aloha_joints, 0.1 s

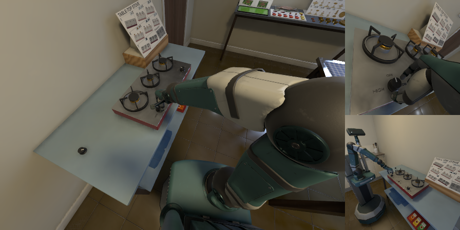R joints -40 2 131 10 13, 396 308 124, -7 12 -99, 87 49 0, 24, tips 15 20 124, 15 73 126, 7 44 74. Torso joints 479. Base. Camera 9 183 658, 54 8 -84, 14 -99 0
[-0.692, 0.034, 2.279, 0.170, 0.227, 0.25, 0.015, 0.020, 0.124, 0.015, 0.073, 0.126, 0.007, 0.044, 0.074, 0.479, 0.000, 0.000, 0.000]

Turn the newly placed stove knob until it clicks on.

[-0.701, 0.014, 2.293, 0.182, 0.152, 0.25, 0.015, 0.020, 0.124, 0.015, 0.073, 0.126, 0.006, 0.043, 0.074, 0.479, 0.000, 0.000, 0.000]
